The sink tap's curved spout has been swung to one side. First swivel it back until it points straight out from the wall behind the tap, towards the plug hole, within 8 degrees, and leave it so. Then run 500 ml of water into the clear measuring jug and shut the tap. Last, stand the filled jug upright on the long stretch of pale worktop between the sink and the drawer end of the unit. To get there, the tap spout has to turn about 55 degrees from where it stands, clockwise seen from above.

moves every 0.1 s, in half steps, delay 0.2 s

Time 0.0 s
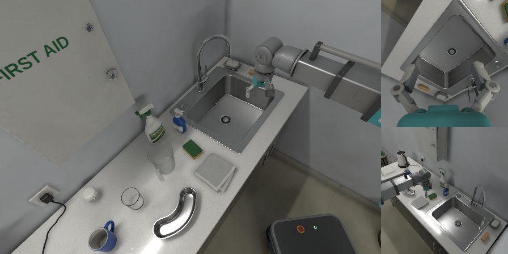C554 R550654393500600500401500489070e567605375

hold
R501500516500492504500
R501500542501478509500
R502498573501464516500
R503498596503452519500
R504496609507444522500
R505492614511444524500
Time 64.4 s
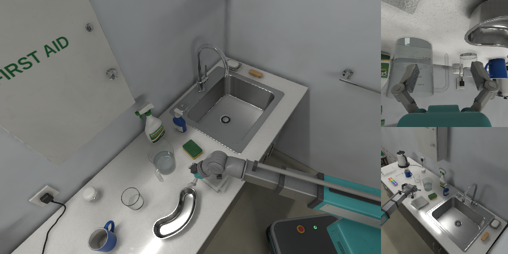C554 R476721340436576505497505400070e530683328

hold
hold
hold
hold
hold
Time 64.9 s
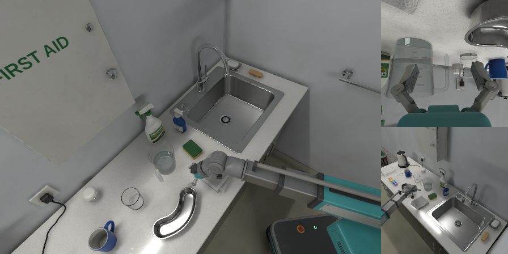C554 R476721341436577506497505400070e530683328

hold
hold
hold
hold
hold
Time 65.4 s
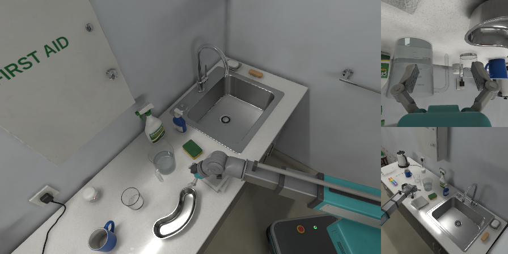C554 R476721340436577506497505400070e530683328

done
